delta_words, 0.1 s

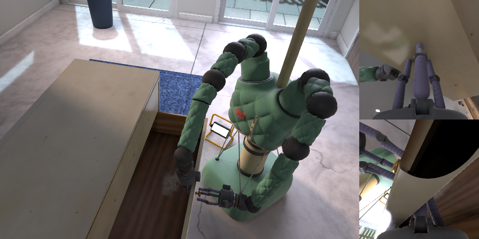R 96 1148 754, 15 99 -3, -65 8 -75, 3. L 152 1153 743, -98 0 19, -6 96 -27, 40. Camera 1692, 3 68 73, 100 -5 0

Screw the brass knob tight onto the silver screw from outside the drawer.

R right 2 tipaway 0 close 3 L right 0 tipaway 38 tipright 7
